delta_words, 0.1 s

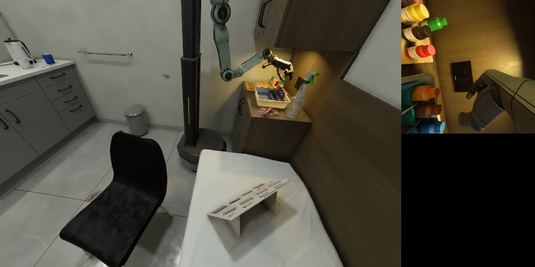R 713 375 1217, 26 71 -66, 96 -15 22, 23, tips 20 27 148, 20 86 150, 8 52 89, -13 48 79. Base. Camera 1375, 2 62 78, 100 -3 0

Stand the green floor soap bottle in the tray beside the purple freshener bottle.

R right 24 up 4 away 55 ccw 5 close 1t500500500i500500500m500500501r500500501 B500500500
